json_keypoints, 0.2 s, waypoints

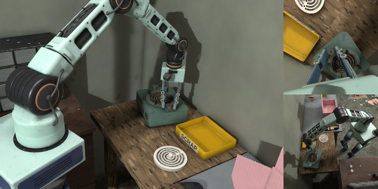R 622 -45 112, 0 1 -100, -52 85 1, 35. Base. Camera -310 -622 792, 68 53 -51, 64 -77 5
{"arm": {"points": [622.9, -45.7, 232.0, 636.9, -68.3, 111.7, 608.0, -21.0, 112.2]}, "base": [0.0, 0.0, 0.000]}

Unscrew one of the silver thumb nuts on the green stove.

{"arm": {"points": [622.9, -44.3, 232.4, 627.9, -63.7, 112.4, 617.5, -24.6, 112.4]}, "base": [-0.1, 0.0, 0.000]}
